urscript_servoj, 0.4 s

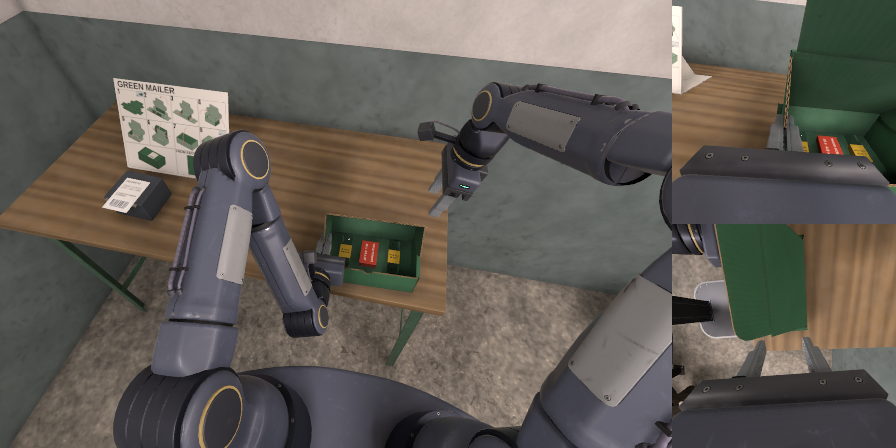R joints -14 33 -3 86 -7 62 -76, 509 -111 1063, 0 21 -98, 100 1 0, 52. L joints 0 74 8 131 9 -103 -24, 473 113 911, 97 2 -23, 2 -100 0, 2. Torso joints 577. Base. Head 10 54. Camera 45 13 1581, 58 10 -81, 17 -98 0
servoj([-0.2374, 0.5765, -0.0450, 1.5071, -0.1229, 1.0867, -1.3238]) # right
rq_move(134) # right
servoj([0.0042, 1.2859, 0.1341, 2.2851, 0.1591, -1.8037, -0.4159]) # left
rq_move(250) # left
set_torso([0.577])
set_base([0.000, 0.000, 0.0000])
set_head([0.1751, 0.9437])

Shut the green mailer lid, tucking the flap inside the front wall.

servoj([-0.1814, 0.5504, 0.0581, 1.6431, 0.0372, 0.9324, -1.3745]) # right
servoj([0.0044, 1.2871, 0.1330, 2.2843, 0.1566, -1.8053, -0.4145]) # left
rq_move(255) # left
set_base([0.000, 0.000, 0.0001])
